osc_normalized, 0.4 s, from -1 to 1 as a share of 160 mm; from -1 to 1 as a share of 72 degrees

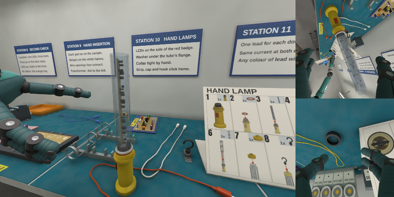R 353 -603 110, 40 -19 -89, 43 90 0, 68, tips 0 -43 146, 12 42 147, -12 42 146. L 399 150 212, 30 -83 -47, 91 11 40, 126, tips 0 75 146, 12 -74 147, -12 -74 147. Base. Camera 201 -1 284, 98 -1 -20, -1 -100 0

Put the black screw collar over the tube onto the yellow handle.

[-0.013, -0.135, -0.194, -0.023, -0.040, -0.050, -0.08, 0.000, 0.000, 0.000, 0.000, 0.000, 0.000, 0.000, 0.000, 0.000, -0.010, 0.023, -0.019, -0.064, 0.251, 0.129, -1.00, 0.000, 0.000, 0.000, 0.000, 0.000, 0.000, 0.000, 0.000, 0.000, 0.000, 0.000, 0.000]
